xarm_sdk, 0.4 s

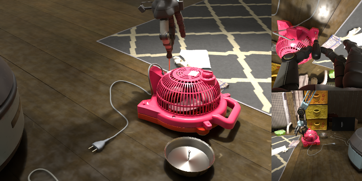R 835 267 221, 16 -9 -98, 46 89 0, 19, tips 0 -24 175, 30 94 176, 0 18 177, -30 94 176. Camera 544 -824 707, 12 84 -53, 99 -14 1
arm.set_servo_cartesian([835.3, 267.2, 221.2, -179.9, 10.6, 152.8])
arm.set_gripper_position(107)
arm.move_thumb(0.0, -24.4, 175.1)
arm.move_index(30.3, 94.0, 176.2)
arm.move_middle(0.0, 18.0, 176.7)
arm.move_ring(-30.3, 94.0, 176.2)

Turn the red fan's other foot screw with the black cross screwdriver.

arm.set_servo_cartesian([829.5, 270.0, 218.4, -178.8, 10.3, 152.9])
arm.set_gripper_position(24)
arm.move_thumb(0.0, -10.5, 170.4)
arm.move_middle(0.0, -4.1, 167.8)
